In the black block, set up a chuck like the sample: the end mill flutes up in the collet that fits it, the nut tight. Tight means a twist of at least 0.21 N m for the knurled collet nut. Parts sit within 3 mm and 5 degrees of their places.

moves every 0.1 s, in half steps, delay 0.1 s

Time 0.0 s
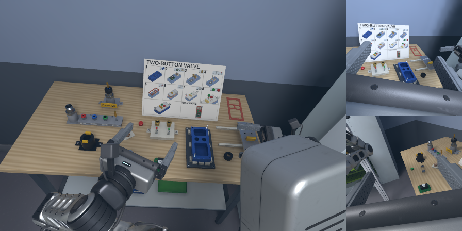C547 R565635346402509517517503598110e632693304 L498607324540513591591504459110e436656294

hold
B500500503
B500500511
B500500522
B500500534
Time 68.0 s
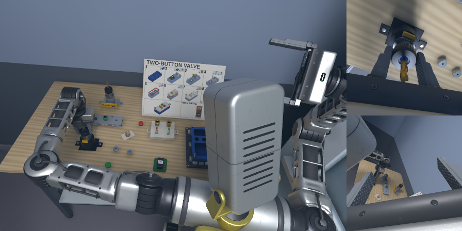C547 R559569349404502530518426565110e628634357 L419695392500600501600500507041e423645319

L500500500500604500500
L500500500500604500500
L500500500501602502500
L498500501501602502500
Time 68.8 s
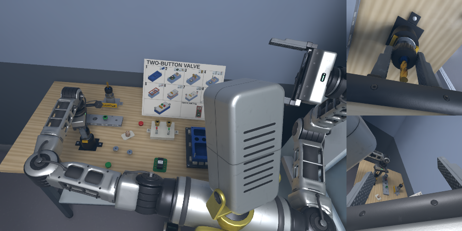C547 R559569349404502530518426565110e628634357 L420695391501600500517500401041e423645320

L498500501501576502500
L498500501501578502500
L500500503500578500500
L501500502500578500500
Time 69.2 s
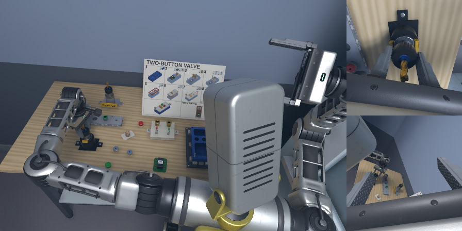C547 R559569349404502530518426565110e628634357 L419695391500600500463500407042e423645319

L501500502500572500500
L501500502500548500500
hold
hold
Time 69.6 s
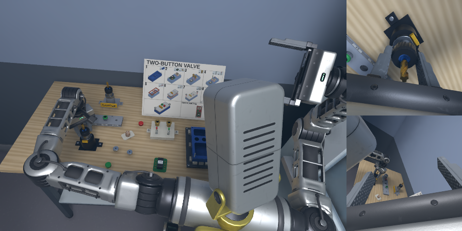C547 R559569349404502530518426565110e628634357 L419695391500600500425500434041e423645320

hold
L501500502500514500500
L501500502500526500500
L501500502500522500500
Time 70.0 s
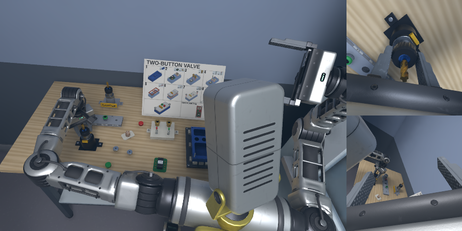C547 R559569349404502530518426565110e628634357 L419695391500600500422500437041e423645320

hold
hold
L501500502500504500521
hold
hold
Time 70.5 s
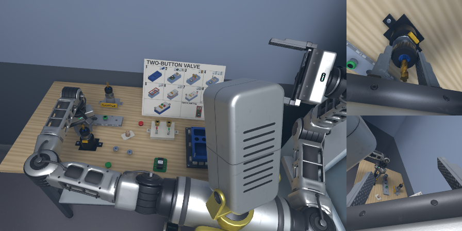C547 R559569349404502530518426565110e628634357 L419695391500600500417500444041e423645320

hold
hold
hold
hold
hold
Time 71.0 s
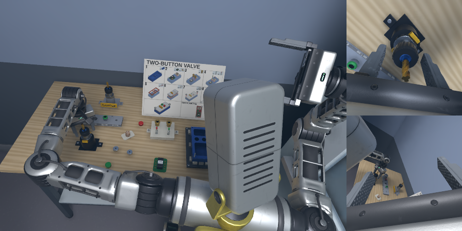C547 R559569349404502530518426565110e628634357 L419695392500600500417500445062e423645320

L499498498
L499484498500494500500
L500466500500486500500
L500444500500478500500
L500426500502470499500
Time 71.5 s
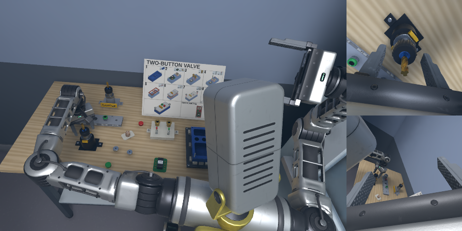C547 R559569349404502530518426565110e628634357 L419692392500600500419500441062e423645320

L501422494500466500500
L503428483501468502500
L502446462510472507500
L502462440519478513500
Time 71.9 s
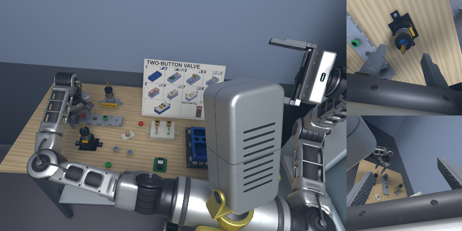C547 R559569349404502530518426565110e628634357 L420676390500600501434500424062e423647322

L506476425523480515500e504426367
L507482419525480514500
L507486419522482514500
L506488425519484513500
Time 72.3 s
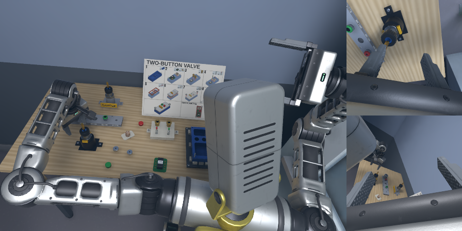C547 R559569349404502529518426565110e628634357 L420670376487598516447507415062e424633297

L505490445516486508500
L503494463511490505500
L502498482
hold
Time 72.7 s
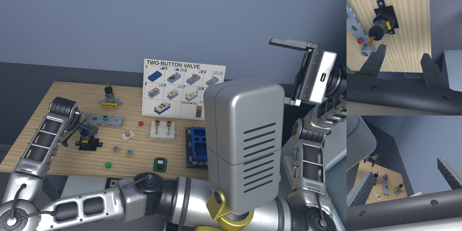C547 R559569349404502529518426565110e628634357 L422668363478594525456513411062e430629279

hold
hold
hold
hold
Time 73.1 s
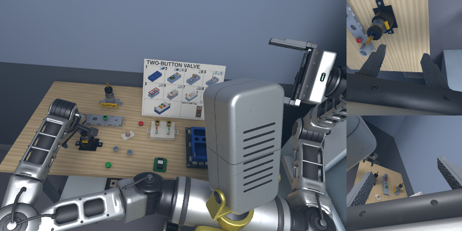C547 R559569349404502529518426565110e628634357 L422667362478594526456514411062e431629278

hold
hold
hold
hold
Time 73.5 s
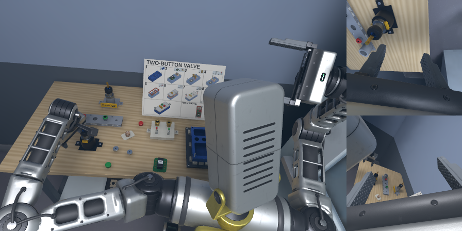C547 R559569349404502530518426565110e628634357 L422667362478594525456513411062e431629278

hold
hold
hold
hold
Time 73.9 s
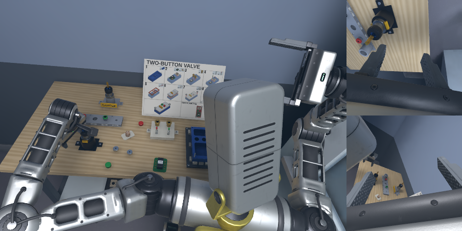C547 R559569349404502530518426565110e628634357 L422667362478594525456513411062e431629278

done
